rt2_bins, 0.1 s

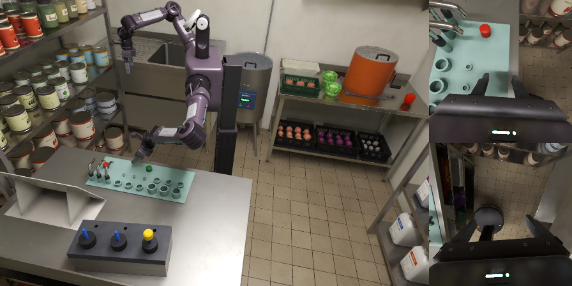R 484 -242 354, 0 0 -100, 0 -100 0, 110. L 404 258 62, 55 -15 -82, -26 -97 0, 51. Base. Camera 101 1407 1109, -8 -77 -63, -100 6 6

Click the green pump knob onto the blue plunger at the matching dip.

0 128 128 128 128 128 128 0 123 132 129 128 128 116 137 128 128 128
